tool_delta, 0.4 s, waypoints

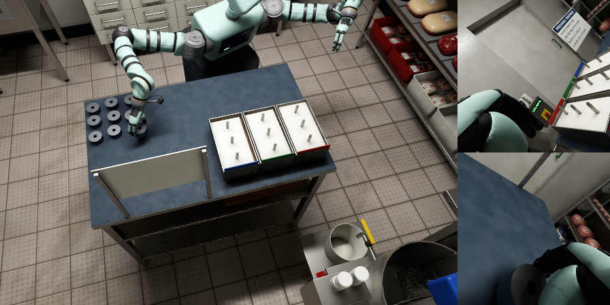R -370 1166 788, 0 100 0, -51 0 -86, 48, tips 13 10 105, 18 71 106, 2 69 105. L 437 958 1049, -13 90 -41, 29 43 85, 24, tips 12 -21 105, 18 -57 105, 4 -57 105. Base. Camera 2075, 0 87 50, 100 0 0

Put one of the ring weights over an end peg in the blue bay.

R647483455500501500485t502531492i498482497m502485496 L500500500500500500500t500499500i500500500m500500500 B500500500
